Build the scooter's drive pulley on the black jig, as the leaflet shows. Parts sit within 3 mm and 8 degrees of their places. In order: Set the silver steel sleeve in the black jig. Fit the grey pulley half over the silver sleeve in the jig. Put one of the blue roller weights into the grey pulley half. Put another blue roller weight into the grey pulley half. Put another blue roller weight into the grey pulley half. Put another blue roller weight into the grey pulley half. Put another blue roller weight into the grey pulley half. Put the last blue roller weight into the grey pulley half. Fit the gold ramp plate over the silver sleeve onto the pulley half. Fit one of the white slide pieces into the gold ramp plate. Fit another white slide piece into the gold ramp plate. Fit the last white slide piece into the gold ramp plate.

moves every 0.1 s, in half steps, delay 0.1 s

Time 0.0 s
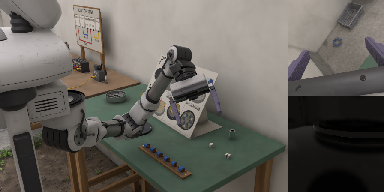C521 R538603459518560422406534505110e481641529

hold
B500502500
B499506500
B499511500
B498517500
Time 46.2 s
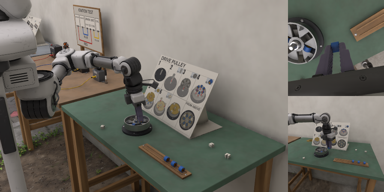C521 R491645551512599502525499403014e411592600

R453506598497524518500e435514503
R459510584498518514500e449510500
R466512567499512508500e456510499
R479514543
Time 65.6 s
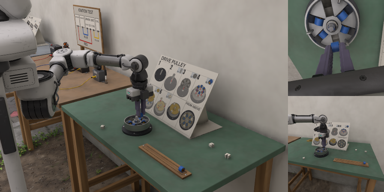C521 R493649569501600501582499558014e407591600

R498540500
R500544500498500498500
R500536500e500516502
R500526500e498508502
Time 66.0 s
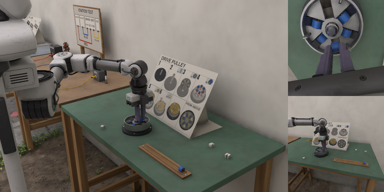C521 R492656569502600500582499558014e406596601

R500518500e502506500
R500514500e502508500
R500508500e500502500
hold
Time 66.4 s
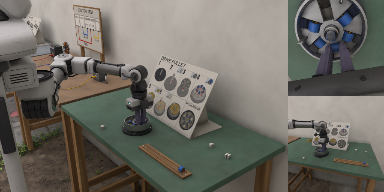C521 R492661569502600499582499558014e406598601

hold
hold
R500500500500500500504
hold
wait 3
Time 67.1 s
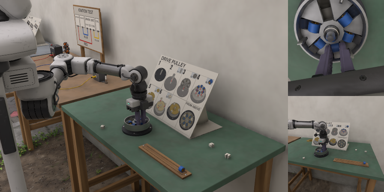C521 R492661569502600500582499558018e406598601

hold
R500486500
R500468500
R500448498500502500500
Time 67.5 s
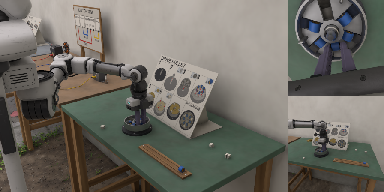C521 R492659569502600500582499558018e406597601

R504436490502504500500
R513440470504514503500e532462491
R525456447505526505511e555462489
R529474436507534505500e567472487
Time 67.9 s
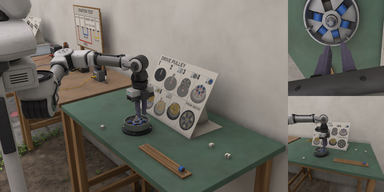C521 R494647565501600501586498552018e408591600

R529486434510536504500e569482485
R529494436510538504500e572486482
R529498434510538504500e572488480
R529500434510538504500e573490476
